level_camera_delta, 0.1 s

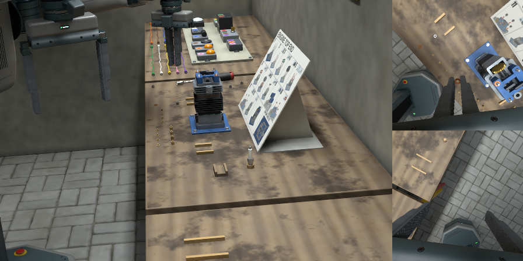R -268 385 1200, 0 100 0, -91 0 -41, 128. L -100 537 2025, -1 100 0, 90 0 -43, 13. Base. Camera 734, -2 36 93, 100 6 0

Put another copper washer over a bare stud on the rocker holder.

R500500500500500500500 L568473470500500499487 B500500500
